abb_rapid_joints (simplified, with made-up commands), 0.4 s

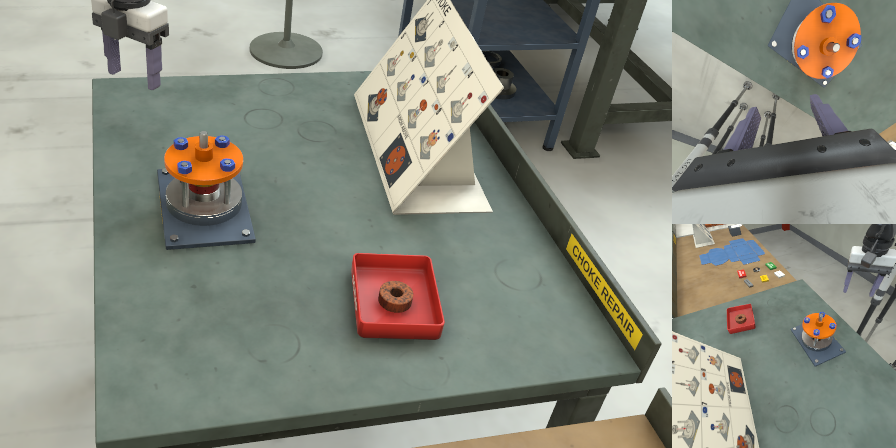R joints -57 108 67 125 61 96 71, 579 -70 250, 0 -1 -100, 58 -82 1, 70. Torso joints 657. Base. Camera 323 -1219 896, 39 68 -62, 90 -43 10
MoveAbsJ [-57.0,108.4,67.0,125.4,61.4,96.4,71.0], v10, fine, tool0;
g_MoveTo 69.9;
Set_torso [656.8];
Set_base [0.0,0.0,0.0];

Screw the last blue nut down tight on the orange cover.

Stop;
